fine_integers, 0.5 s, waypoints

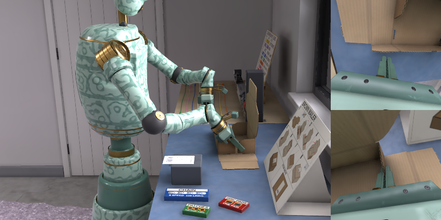R 556 -145 31, 67 6 -74, 8 -100 0, 2. L 411 112 77, 4 -22 -97, -7 -97 22, 2. Base. Camera 482 -1861 702, -13 95 -28, 99 13 -4
55551,-14528,3073,-29008,-1219,-11156,240,41062,11175,7666,29188,-1010,717,232,0,0,0

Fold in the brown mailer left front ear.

55560,-14582,2910,-28997,-1239,-11253,35,46203,11780,5440,29092,1156,273,616,4,0,-3
